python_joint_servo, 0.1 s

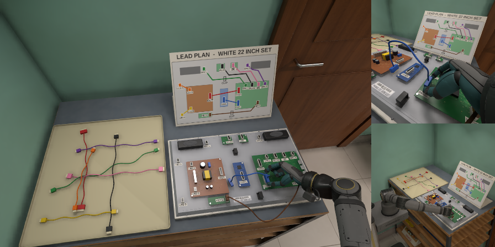R joints -83 -69 -116 76 -1 65 -48, 410 -297 897, 4 62 -79, 99 8 11, 12, tips 14 22 104, 14 55 105, 6 38 52. Torso joints 503. Base. Camera 160 14 1601, 58 -7 -81, -12 -99 0
arm.servo_j([-1.444, -1.197, -2.031, 1.324, -0.026, 1.137, -0.844])
arm.gripper.move(0.012)
arm.move_thumb(0.014, 0.022, 0.104)
arm.move_index(0.014, 0.055, 0.105)
arm.move_middle(0.006, 0.038, 0.052)
torso.move(0.503)
base.move(0.000, 0.000, 0.000)

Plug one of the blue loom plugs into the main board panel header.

arm.servo_j([-1.440, -1.241, -2.025, 1.316, -0.034, 1.143, -0.902])
arm.gripper.move(0.000)
arm.move_thumb(0.014, 0.050, 0.093)
arm.move_index(0.017, 0.027, 0.092)
